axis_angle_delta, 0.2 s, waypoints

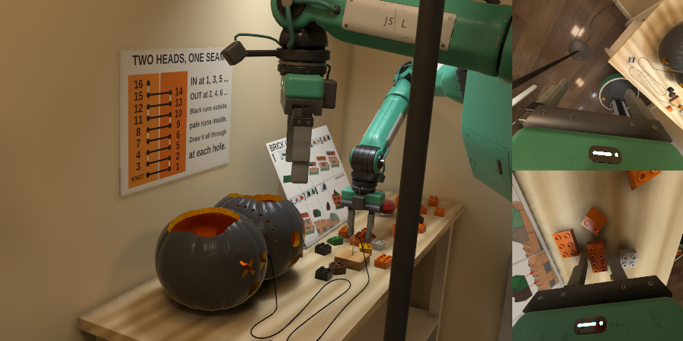R 308 -387 791, 0 0 -100, -88 47 0, 41. L 567 418 1163, 0 0 -100, 0 -100 0, 110. Base. Camera 636 1219 1345, -2 -97 -24, -100 1 5

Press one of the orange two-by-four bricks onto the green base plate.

right position: -0.1 0.0 -0.8; rotation: 0.09 -0.92 0.37 0.1
left position: 0.0 0.0 0.0
base: 0.0 0.0 0.0
